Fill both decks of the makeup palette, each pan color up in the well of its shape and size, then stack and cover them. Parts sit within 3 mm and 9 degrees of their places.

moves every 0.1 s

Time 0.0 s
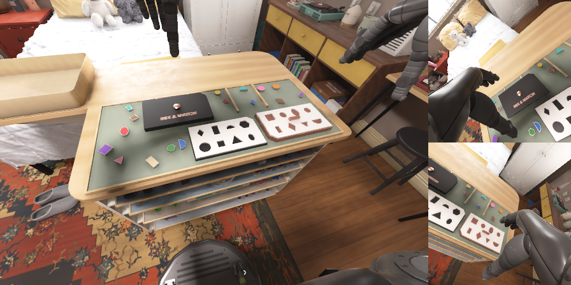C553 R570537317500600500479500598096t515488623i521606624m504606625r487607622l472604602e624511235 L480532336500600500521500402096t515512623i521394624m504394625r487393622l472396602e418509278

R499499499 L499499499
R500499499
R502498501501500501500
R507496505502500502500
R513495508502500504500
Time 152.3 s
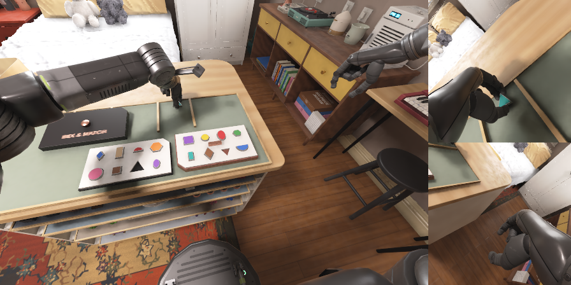C553 R599570354500600499439501579024t515520624i515574626m506543574r490540566l478539560e629554268 L468600371500600500508500400017t515472625i524437626m506441626r490460566l479461560e414547289

Lm500507499
Lt500494498i499503499m500503498
Lt500490498i499505499m500505498r500500498l500500499
L500499497t501488497i499506499m500506497r500500497l500500497
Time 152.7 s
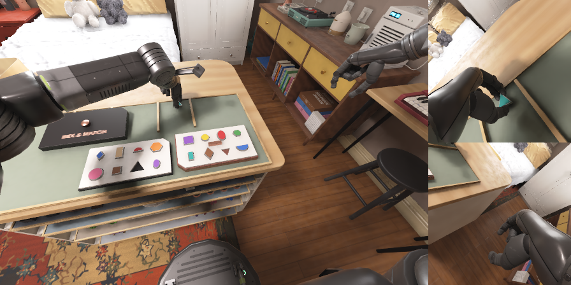C553 R599570354500600499439501579024t515520624i515574626m506543574r490540566l478539560e629554268 L468600371500600500508500400016t515472625i524438626m506442626r490460566l479461559e414547289

L500491496r500500497l501500497
L499482494i499505498r500500497
L495477482t500489497m499506497r500500497l501499497e488485493
L490479468500498500500r500500497e478482487
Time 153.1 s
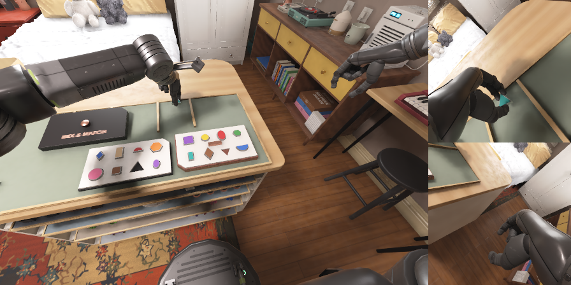C553 R599570353500600499439501579024t515520624i515574626m506543574r490540566l478539560e629554268 L468594367500600500507500400015t516471625i524438625m507442626r490460562l479461556e411543287

L486486454500497500500
L485493446500497500500r500499497l500500498
L484497441499497499500
L484498440499497500500e469495476
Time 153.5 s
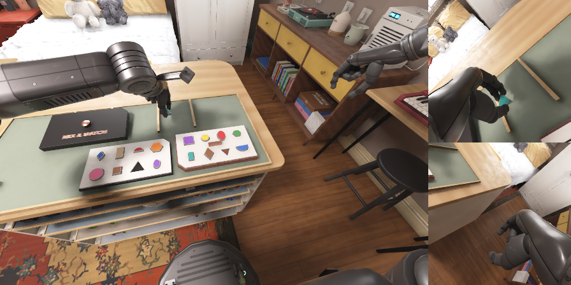C553 R599570354500600499439501579024t515520624i515574626m506543574r490540566l478539560e629554268 L462591347500600500512500401015t516470624i524438625m506443626r490459558l479460553e397540279

L484499439499497500500r500499498l500499498e472493475
L484500440499497500500
L483500441499497500500
L484499443499497500500r499499499l500499499
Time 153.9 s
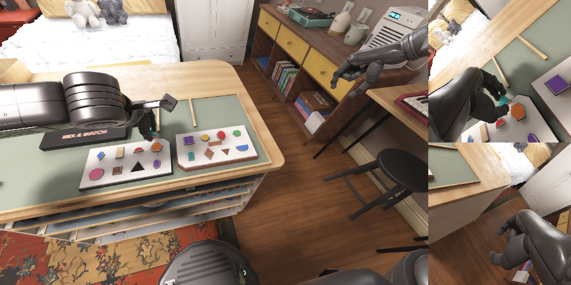C553 R599570354500600499439501579024t515520624i515574626m506543574r490540566l478539560e629554268 L455591322500600500516500401015t516470624i524438625m506443626r490459557l479459551e385538268

L486500449499497500500e482496477
L488502457499497500500e487496481
L492506470e491502488
L496509483
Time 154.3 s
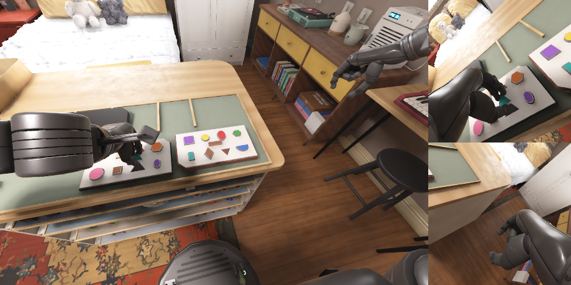C553 R599570354500600499439501579024t515520624i515574626m506543574r490540566l478539560e630554269 L450592305500600500520500402015t516470624i524438625m506443626r490458556l478458550e378538260

L498507493
hold
Lt499490498r500499500
hold
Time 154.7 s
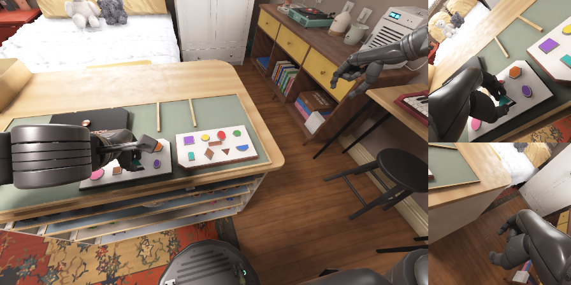C553 R599570354500600499439501579024t515520624i515574626m506543574r490540566l478539560e629554269 L450594303500600500520500402015t515470625i524438625m506443626r490458556l478458550e378539259

hold
L499503498500500501500
L500507498
L500507498
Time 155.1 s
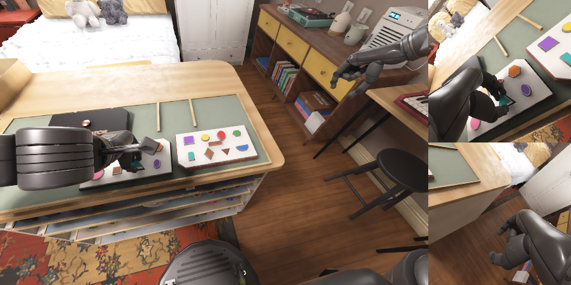C553 R599570354500600499439501579024t515520624i515574626m506543574r490540566l478539560e629554269 L450596303499600499520500402015t515471625i524438625m506443626r490457556l478458550e378540260

L499504499501500500500
L499502499
L499500499
hold
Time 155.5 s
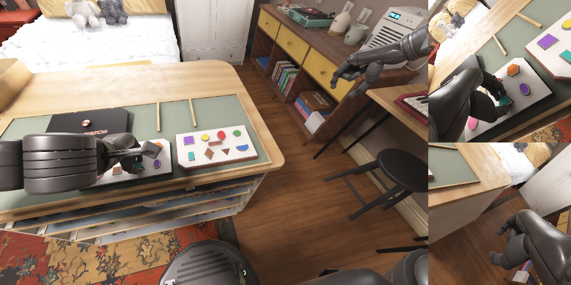C553 R599570354500600499439501579024t515520624i515574626m506543574r490540566l478539560e630554269 L450597303499600500520500402015t515471625i524438625m506443626r490457556l478458550e378541260

hold
L499498500
L499497500500499500500
L500498500
L500500499500499500500
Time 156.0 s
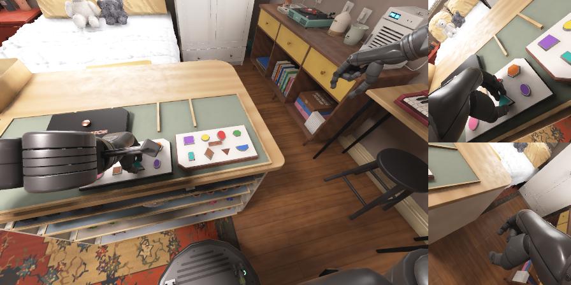C553 R599570354500600499439501579024t515520624i515574626m506543574r490540566l478539560e630554269 L450597303499600500521500402015t515471625i524438625m506443626r490457556l478458550e378541260

hold
L499500499
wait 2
L499500499t500495498i500503499m500502499
Lt500501500i500501500m500501500
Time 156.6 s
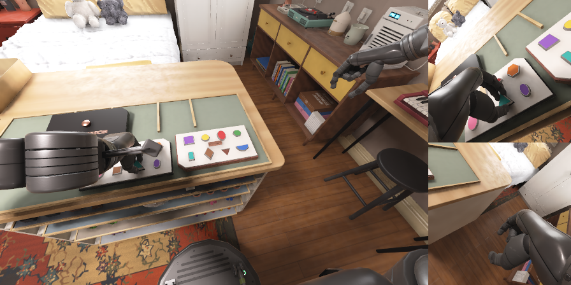C553 R599570354500600499439501579024t515520624i515574626m506543574r490540566l478539560e629554269 L450597303499600500521500402015t515471625i524438625m506442626r490457556l478458550e379541261

Li500499500m500499500
L500500499t500501500i500498500m500498500
Lt500502500i500497500m500497500
L499499498t500503500i500497500m500497500
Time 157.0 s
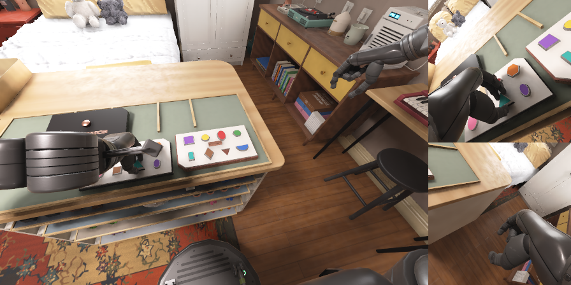C553 R599570354500600499439501579024t515520624i515574626m506543574r490540566l478539560e629554269 L450597303499600500521500402019t514472625i524436625m506440626r490457556l478458550e379541261

L497491498t501506500i499493500m500490499r500502503l500501503
L492483498501502500500i499496500r500503504
L478484495500505500500t500501500i500499500m500494500r500500505l501502506
L462490492500509500500t500498500m500499500r500501504l500501503
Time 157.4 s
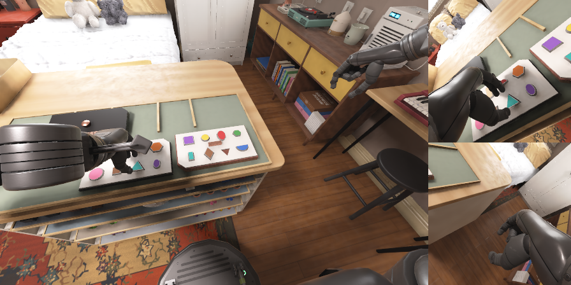C553 R599570354500600499439501579024t515520624i515574626m506543574r490540566l478539560e629554268 L446593302499600500518500402031t515477625i524431625m506431625r490459560l478460554e375540254

L449495490500512499500i500501500r500500502
L442497489500513499500r500500502l500500502
L439499488500514500500r500500502
L440499488500515500500r500500502
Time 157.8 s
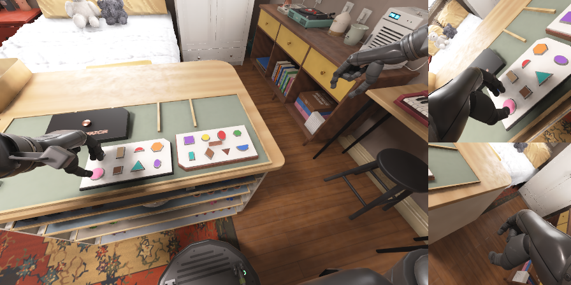C553 R599570354500600499439501579024t515520624i515574626m506543574r490540566l478539560e630554269 L424591299500600500500500400029t515475625i524432625m506431625r490459563l478460557e364547222

L439499489500515500500r500500502l501500502
L438499489500515500500r500500502
L439500489500515500500
L439500489500515500500
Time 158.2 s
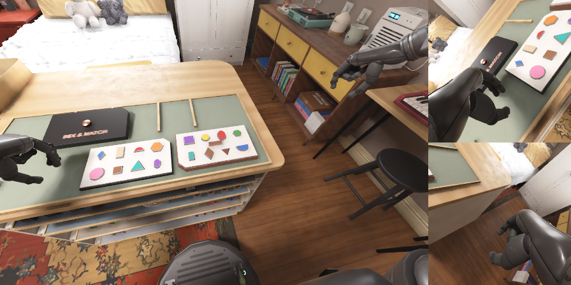C553 R599570354500600499439501579024t515520624i515574626m506543574r490540566l478539560e630555269 L398591294500600500478500402029t515475625i524432625m506431625r490459566l479460559e364552199

L439500489500515501500
L441499489500514501500e502505489
L447500490500513500500e500504497
L456502492500511500500e500502502
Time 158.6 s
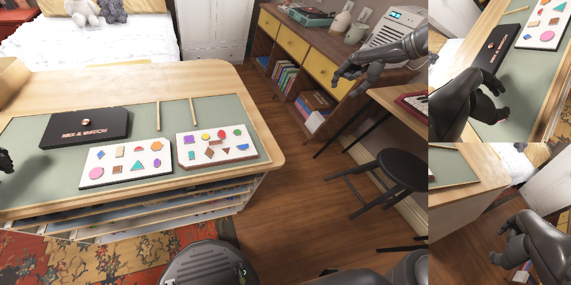C553 R599569354500600499439501579024t515520624i515574626m506543574r490540566l478539560e630554269 L374591289501600500459500409029t515475625i524432625m506431625r490459566l479460559e366553193

L471506495500508501500
L484511497500504501500
L494508499
hold
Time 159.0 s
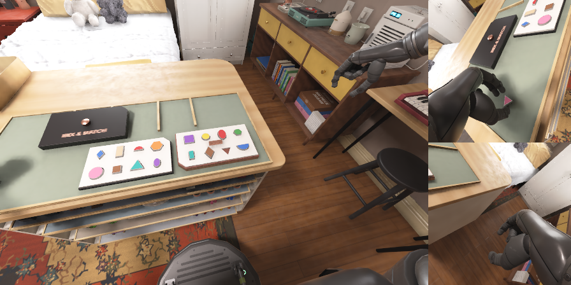C553 R599569354500600499439501579024t515520624i515574626m506543574r490540566l478539560e630554269 L365594288500600500453500412029t515475625i524432625m506431625r490459566l479460559e366553193

hold
hold
hold
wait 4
L501505500t500498500i500501500
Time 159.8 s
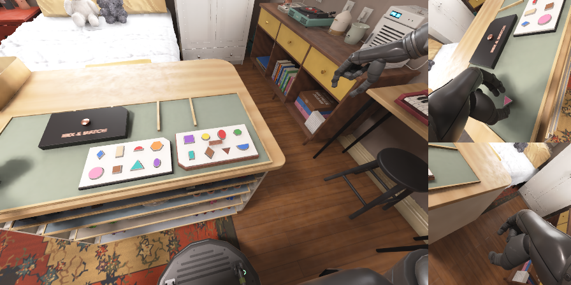C553 R599569354500600499439501579024t515520624i515574626m506543574r490540566l478539560e630554269 L365594288500600500453500412029t515475625i524432625m506431625r490459566l479460559e366553193

L501510500t500493498i500503499m500502499r500500499l500500499
L500511499t500497500i500502500m500502500r500501500l500501500
L500509499t500498500m500501500
L500507499t500496499i500502500m500501500r500500499l500500499
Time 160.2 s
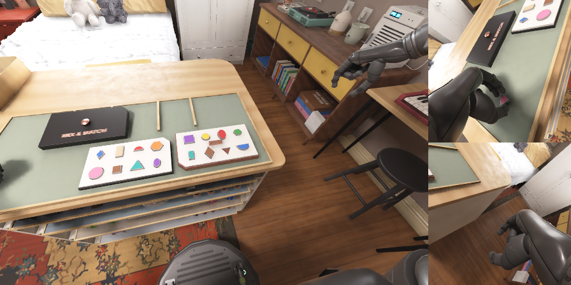C553 R599569354500600499439501579024t515520624i515574626m506543574r490540566l478539560e630554269 L366598288500600500453500412023t515471624i524434625m506433625r490460566l479461559e366553193

L500505500t499500500i500501500m501500500r500499500l500500501
L500502500t500502500m500501500r500500501l500500501
Lr500500501
hold
Lt500502501
Lt500502501i500498501
Lt500497500i500504500m500504500
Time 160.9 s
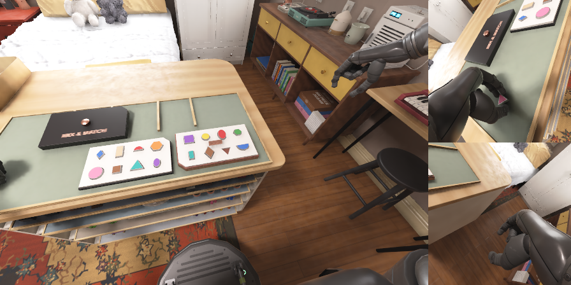C553 R599569354500600499439501579024t515520624i515574626m506543574r490540566l478539560e630554269 L366599288500600500453500412021t515471624i524435626m506434625r490460566l478461560e366553193

Lt500496500i500505500
Li500506500m500504500
Lt500496500i500506499m500504500
Lt500496500i500507499m500504500
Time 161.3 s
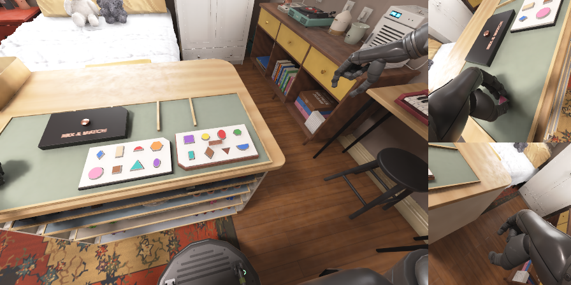C553 R599569354500600499439501579024t515520624i515574626m506543574r490540566l478539560e630554269 L366599288500600500453500412011t515466624i524440626m506439625r490460566l478461560e366553193

Li500507499m500504500
Lt500501500m500499500
Li499506500
Li499507500
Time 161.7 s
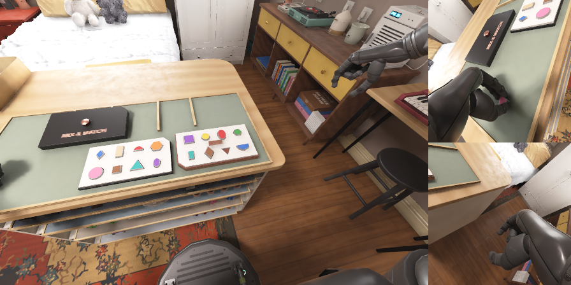C553 R599569354500600499439501579024t515520624i515574626m506543574r490540566l478539560e630554269 L366599288500600500453500412010t515467625i524444627m506439625r490460566l478461560e366553193

Lt500497499i499502499m500501500
Lt501492498i499503497m500504499r500500498l501499498
Lt501490498i498504497r500500497
L500495499r500500497l501500497
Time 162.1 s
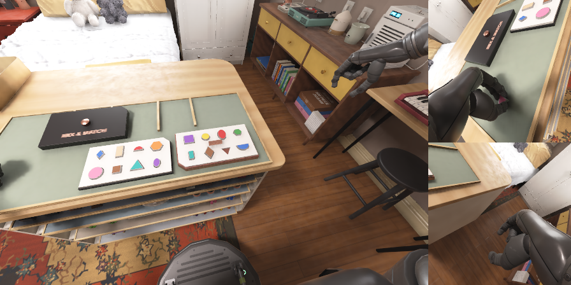C553 R599569354500600499439501579024t515520624i515574626m506543574r490540566l478539560e630554269 L366599288500600500453500412007t515464624i524444626m506440625r490460564l479460558e366553193

L502484500m500503498r500500497l501500497
L512475503500501500500i499506498m500504498r500500497
L529474505500503500500r500500497l500500498
L545479508500504500500r500500497l500500498
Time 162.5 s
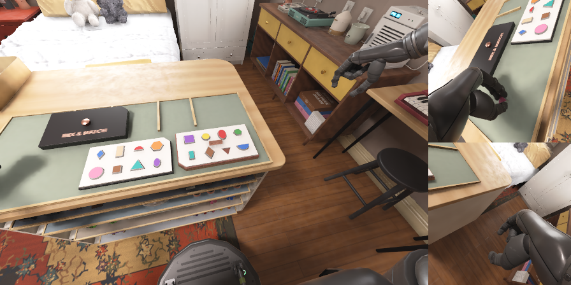C553 R599569354500600499439501579024t515520624i515574626m506543574r490540566l478539560e630554269 L374590290500600500451500413007t515464624i524444626m506441625r490460560l479460555e366553194

L557487511500504500500
L564494513500504500500t501492497m500503499r500499497l500499498
L566498512500504499500
L565499512500504499500
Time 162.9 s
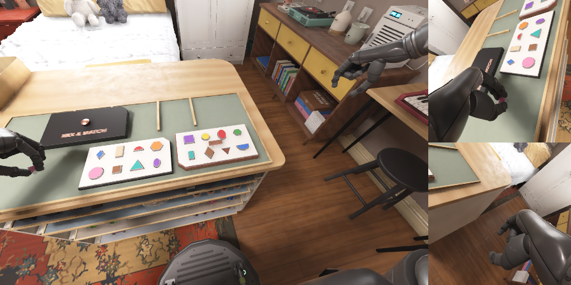C553 R599569354500600499439501579024t515520624i515574626m506543574r490540566l478539560e630554269 L400588295500600500446500416007t515464624i524444626m506440625r490459557l479460552e364551201

L565499512500505500500r499499499l500499499
L565499512500505500500e497492543
L565500511500504499500e501489547
L564499512501504499500r500499499l500499499
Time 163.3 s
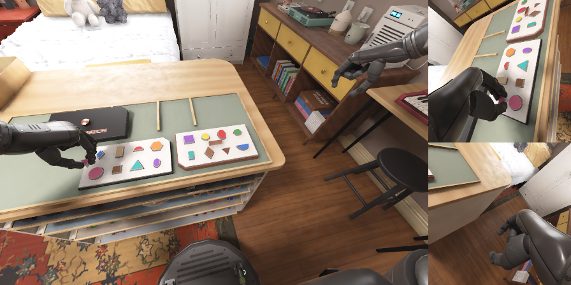C553 R599569354500600499439501579024t515520624i515574626m506543574r490540566l478539560e630555269 L427588300500600499441499420007t515464624i524444626m506440625r490458557l478459552e363549219

L565499511501505499500
L565499511500505500500
L564499512500504500500e522489565
L564499512500504499500e529488564
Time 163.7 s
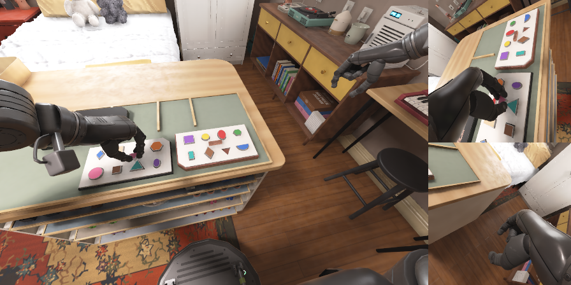C553 R599569353500600499439501579024t515520624i515574626m506543574r490540566l478539560e630554268 L455588305499600499435499424007t515464624i524444626m506440625r490458556l478458551e369544244

L565499511501504499500e535489562
L564499511501504500500e541490559
L565499511501505500500e547491556
L565499511500505499500e551493550
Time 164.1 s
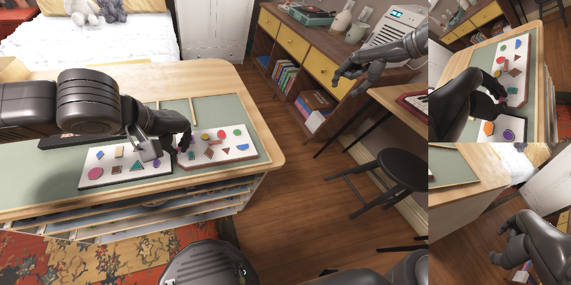C553 R599569353500600499439501579024t515520624i515574626m506543574r490540566l478539560e629554268 L482588310499600500430499428007t515464624i524444626m506440625r490458556l478458551e386540270

L564499511500504499500e553495544
L560499511501504499500e553497537
L554499510501504499500e549498529
L540502507
